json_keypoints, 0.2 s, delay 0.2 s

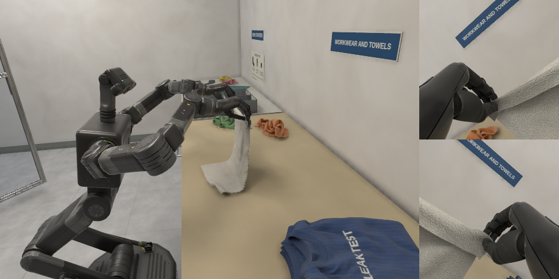R 622 -133 1114, 64 6 -76, 76 7 64, 0, tips 15 45 121, 20 62 126, 4 59 126, -13 53 122, -27 54 110. L 621 121 1115, 64 -5 -77, -76 7 -64, 0, tips 15 -39 125, 21 -54 126, 5 -54 126, -12 -47 121, -28 -49 109. Base. Camera 389 -1172 1458, 8 92 -37, 99 -11 -6
{"right": {"points": [545.1, -140.6, 1205.8, 614.4, -133.7, 1107.6, 629.8, -132.2, 1120.7], "thumb": [14.9, 45.0, 120.9], "index": [20.4, 62.0, 125.6], "middle": [4.4, 58.6, 126.3], "ring": [-12.8, 52.7, 121.6], "little": [-27.3, 54.2, 109.5]}, "left": {"points": [544.2, 127.0, 1207.1, 613.3, 121.9, 1108.6, 628.6, 120.5, 1121.4], "thumb": [14.7, -39.2, 124.7], "index": [20.6, -54.0, 126.1], "middle": [5.0, -53.7, 125.7], "ring": [-12.1, -47.2, 121.5], "little": [-28.0, -48.6, 109.2]}, "base": [0.0, 0.0, 0.000]}

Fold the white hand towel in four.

{"right": {"points": [589.9, -140.3, 1172.9, 655.6, -134.0, 1072.2, 671.3, -132.6, 1084.5], "thumb": [19.4, 68.4, 108.3], "index": [19.9, 42.2, 117.8], "middle": [4.8, 46.2, 120.4], "ring": [-12.8, 51.7, 121.6], "little": [-27.3, 54.1, 109.5]}, "left": {"points": [588.4, 127.0, 1173.1, 654.1, 122.3, 1072.3, 669.8, 121.0, 1084.6], "thumb": [20.0, -75.6, 105.1], "index": [19.4, -32.5, 116.0], "middle": [5.1, -42.6, 120.8], "little": [-27.9, -48.5, 109.2]}}
